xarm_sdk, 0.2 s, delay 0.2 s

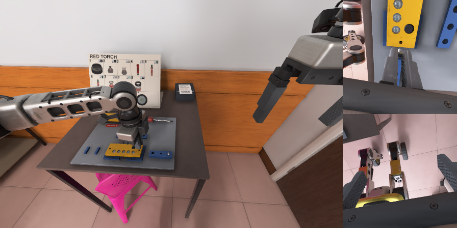R 301 -205 314, 0 0 -100, 0 -100 0, 110. L 385 142 80, 0 0 -100, 99 -13 0, 8. Base. Camera 124 5 461, 75 5 -66, 6 -100 0
right.set_servo_cartesian([300.5, -205.3, 313.6, -179.9, 0.0, 0.0])
right.set_gripper_position(850)
left.set_servo_cartesian([385.0, 142.1, 79.6, -180.0, 0.3, 82.7])
left.set_gripper_position(60)
base.move(0.0, 0.0, 0.0)

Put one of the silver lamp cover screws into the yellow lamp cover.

right.set_servo_cartesian([300.6, -205.4, 313.5, -180.0, 0.0, 0.0])
left.set_servo_cartesian([385.1, 149.0, 70.0, -179.9, 0.1, 91.0])
left.set_gripper_position(1)
base.move(-0.2, 0.0, 0.0)
